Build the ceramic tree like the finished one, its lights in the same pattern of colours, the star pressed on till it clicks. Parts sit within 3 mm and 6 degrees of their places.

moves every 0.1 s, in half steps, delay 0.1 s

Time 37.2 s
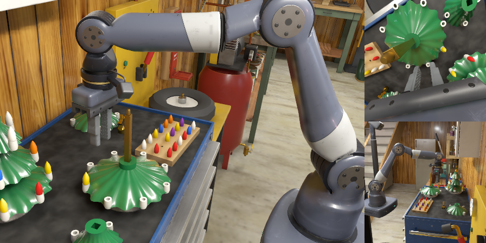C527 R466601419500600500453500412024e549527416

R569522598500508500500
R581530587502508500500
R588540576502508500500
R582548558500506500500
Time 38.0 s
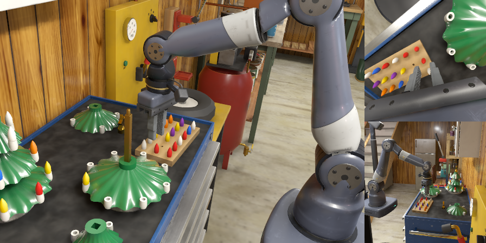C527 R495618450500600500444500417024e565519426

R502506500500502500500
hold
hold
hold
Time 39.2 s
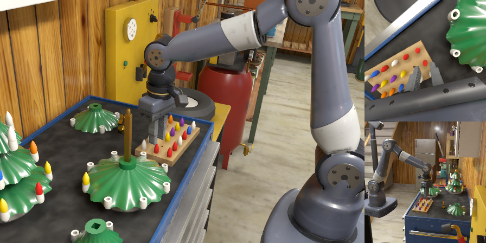C527 R495621450500600500443500418024e564520426

R502536500
R502534502
R502520502
hold
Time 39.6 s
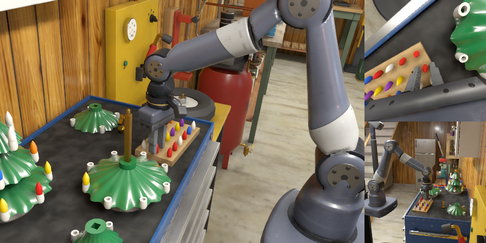C527 R495627450500600500443500417024e561521427

hold
R502498500500500500484
hold
hold
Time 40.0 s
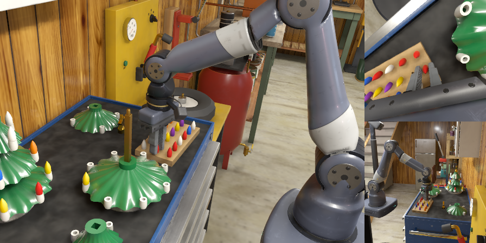C527 R495627450500600500443500418013e561521427

hold
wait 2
R502488500
R500472498
R491450489
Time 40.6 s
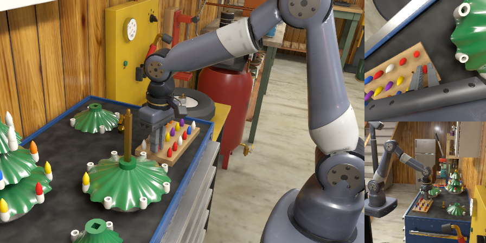C527 R495624450500600500443500417012e562521427

R477436477
R454430457
R436434441
R427444432
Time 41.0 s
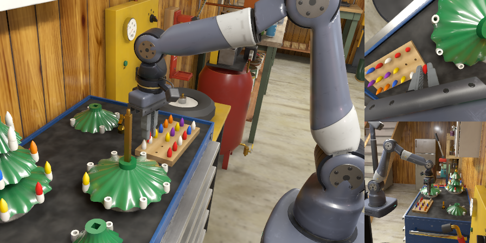C527 R488612443500600500443500418012e563520424

R423456429
R418474425
R418494427
R426516437
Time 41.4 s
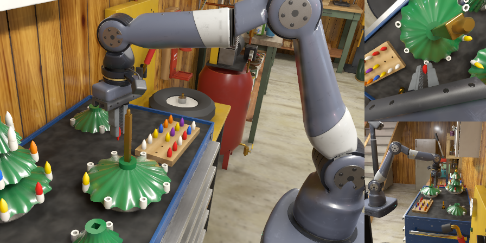C527 R470604428501600500443501418012e553524420

R442532451500500502500
R466532472
R486524488
R498512498
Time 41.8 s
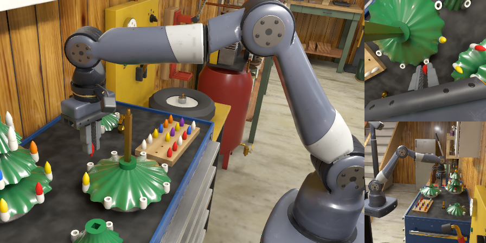C527 R459610419500600500443501418012e541532416

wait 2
R504498501
hold
R502502502
R502506502
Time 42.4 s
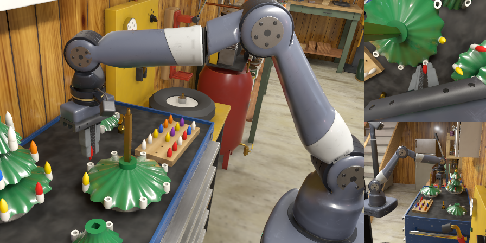C527 R459612419500600500443500418012e541533416

R502508502
R504508501
R504510501
R504510501
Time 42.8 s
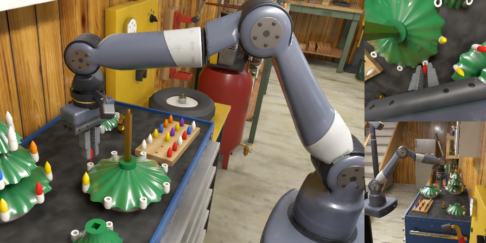C527 R459614419500600500443500418012e540533416

R502510502
R502510502
R502512502
R502512502
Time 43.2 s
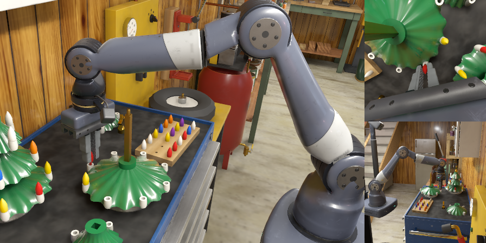C527 R459616419500600500443500418012e540534416

R502514502
R502518502
R502520502
R502522504
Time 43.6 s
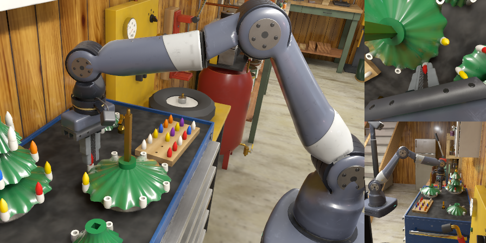C527 R459617419500600500443500418012e539534416

hold
hold
hold
R504506501
R504500501500500500510
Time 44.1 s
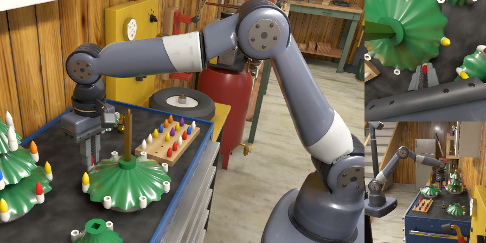C527 R459618419500600500443500418012e539534416

R504500501500500500509
R502496502
hold
hold
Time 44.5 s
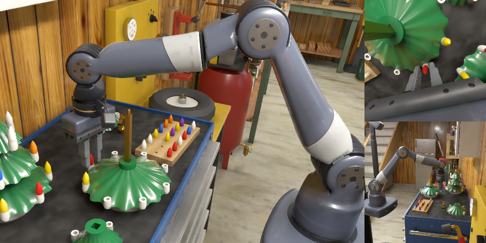C527 R459618419500600500443500418021e540534416

hold
R502486502
R504468503500498500500
R509444511500494500500
R519428524500490500500
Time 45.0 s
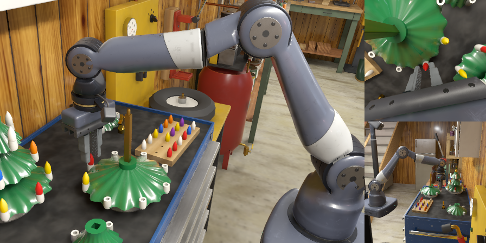C527 R459612420500600500445500416021e541533416

R536440550500486500500
R554468576500484500500
R564494593500484500500
R566512597500484500503
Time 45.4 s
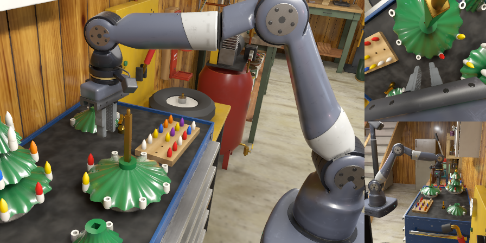C527 R469604434499600500455500411021e551526421

R569522598500484498500
R569524598500484498500
R567524599500486500500
R562526597502486500500
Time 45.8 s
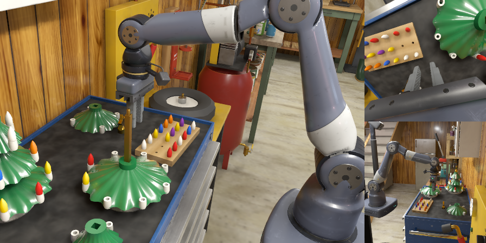C527 R484609455500600499465499406024e558523429

R555534584502486500500
R545540567500486500500
R529538541500490500500
R514530518
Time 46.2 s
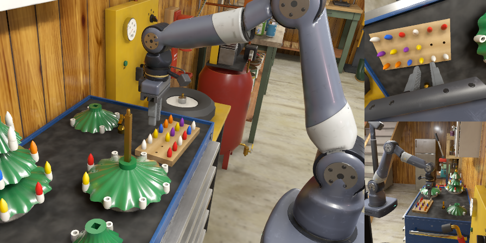C527 R493617470500600499475499403024e561523434

R505516505502498500500
hold
hold
R500512498
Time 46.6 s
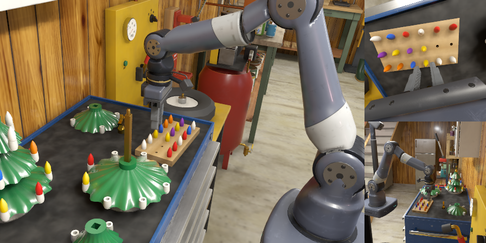C527 R493620471500600500476500403024e560523435

R500528498
R502536498
R502532498
R502520498
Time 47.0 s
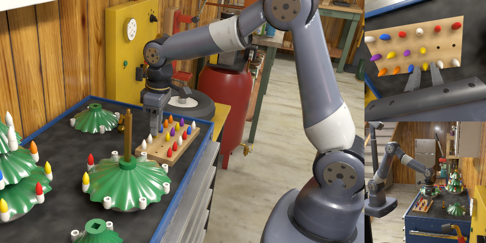C527 R493626470500600500475500403024e557525436

hold
hold
R502498500500500500483
hold
hold
